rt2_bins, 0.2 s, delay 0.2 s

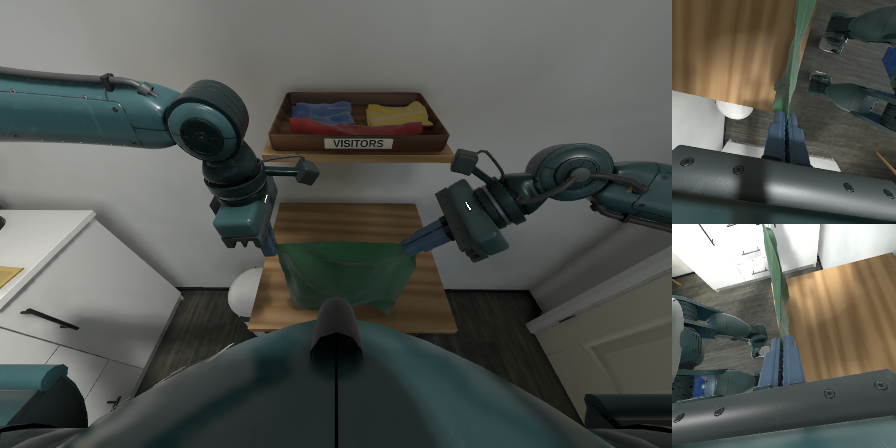R 332 -125 290, 0 69 -72, 100 0 0, 2. L 331 112 290, -1 -6 -100, -100 0 1, 2. Base. Head 0 48. Camera 108 0 595, 67 0 -74, 0 -100 0

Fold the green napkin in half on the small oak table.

0 128 128 128 128 128 128 248 128 128 128 128 128 128 248 128 128 128 128 128
